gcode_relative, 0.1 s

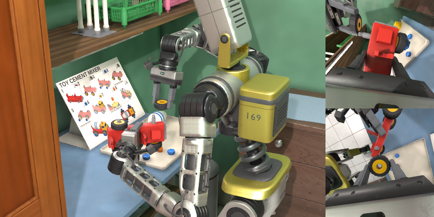R 302 -5 274, 4 24 -97, 98 -18 0, 57. L 344 86 178, 26 -97 0, 0 0 -100, 70. Base. Camera -505 1361 913, 47 -79 -38, -86 -50 -1

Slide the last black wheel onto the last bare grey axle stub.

T1 G91 G1 X-0.5 Y0.9 Z0.7 A0.1 B0.1 C0.4 S46.6
T2 G91 G1 X0.0 Y0.0 Z0.0 A0.0 B0.0 C0.0 S59.6
